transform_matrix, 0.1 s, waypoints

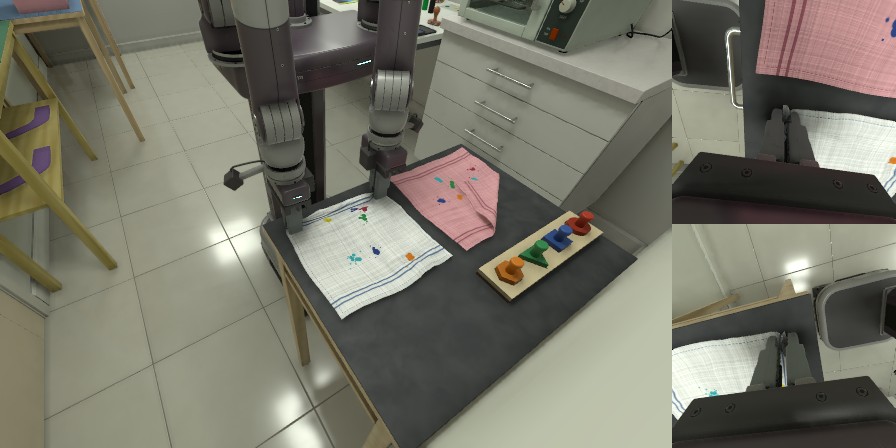R 366 -241 793, 3 0 -100, -100 7 -3, 12. L 376 -34 794, 3 0 -100, 100 -8 3, 9. Base. Camera 762 -396 1256, -56 37 -74, 53 85 2
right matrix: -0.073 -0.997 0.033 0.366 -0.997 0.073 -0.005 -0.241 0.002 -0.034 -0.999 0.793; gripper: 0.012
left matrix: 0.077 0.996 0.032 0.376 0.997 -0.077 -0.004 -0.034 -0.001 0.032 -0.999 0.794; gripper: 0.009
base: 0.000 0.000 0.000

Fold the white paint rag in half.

right matrix: -0.074 -0.997 0.034 0.368 -0.997 0.074 -0.005 -0.238 0.003 -0.034 -0.999 0.792; gripper: 0.000
left matrix: 0.077 0.997 0.016 0.378 0.997 -0.077 0.003 -0.035 0.004 0.016 -1.000 0.792; gripper: 0.000
